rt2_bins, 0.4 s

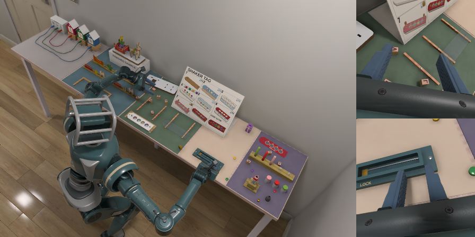R 521 -424 54, 78 20 -59, 24 -97 -1, 30. L 537 173 186, 61 -54 -58, -66 -75 0, 70. Base. Camera -270 -874 1518, 45 44 -77, 76 -64 8

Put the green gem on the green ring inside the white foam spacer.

0 142 65 122 128 125 81 186 128 128 128 128 128 128 94 128 128 128
